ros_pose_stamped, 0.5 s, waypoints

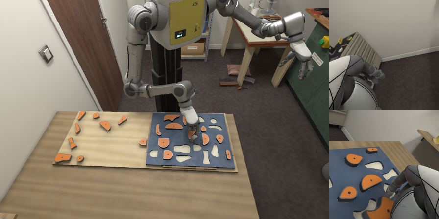R 486 -199 951, 0 0 -100, 99 -13 -1, 40, tips 12 12 134, 17 87 136, 7 49 68, -11 47 60. L 582 341 1162, 0 0 -100, -100 0 0, 104, tips 9 10 133, 25 -112 135, 6 -113 135, -11 -113 131. Base. Camera 892 -568 1737, -58 30 -75, 51 86 -6
right_pose: {position: {x: 0.4864, y: -0.1991, z: 0.9507}, orientation: {x: -0.752, y: -0.659, z: 0.000, w: 0.003}}
right_gripper: {position: 0.0401}
right_thumb: {thumb_x: 0.0122, thumb_y: 0.0116, thumb_z: 0.1337}
right_index: {index_x: 0.0166, index_y: 0.0867, index_z: 0.1356}
right_middle: {middle_x: 0.0067, middle_y: 0.0491, middle_z: 0.0678}
right_ring: {ring_x: -0.0113, ring_y: 0.0466, ring_z: 0.0602}
left_pose: {position: {x: 0.5824, y: 0.3412, z: 1.1617}, orientation: {x: 0.707, y: -0.707, z: 0.000, w: 0.001}}
left_gripper: {position: 0.1037}
left_thumb: {thumb_x: 0.0088, thumb_y: 0.0099, thumb_z: 0.1331}
left_index: {index_x: 0.0249, index_y: -0.1125, index_z: 0.1348}
left_middle: {middle_x: 0.0065, middle_y: -0.1125, middle_z: 0.1353}
left_ring: {ring_x: -0.0114, ring_y: -0.1133, ring_z: 0.1313}
base: {forward: 0.0000, left: 0.0000, turn_left: 0.000}

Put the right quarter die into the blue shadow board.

right_pose: {position: {x: 0.4934, y: -0.1903, z: 0.9378}, orientation: {x: -0.767, y: -0.641, z: 0.001, w: -0.003}}
right_gripper: {position: 0.0246}
right_thumb: {thumb_x: 0.0125, thumb_y: 0.0237, thumb_z: 0.1331}
right_index: {index_x: 0.0173, index_y: 0.0746, index_z: 0.1345}
right_middle: {middle_x: 0.0067, middle_y: 0.0492, middle_z: 0.0678}
right_ring: {ring_x: -0.0113, ring_y: 0.0465, ring_z: 0.0603}
left_pose: {position: {x: 0.5823, y: 0.3410, z: 1.1617}, orientation: {x: 0.707, y: -0.707, z: 0.000, w: 0.001}}
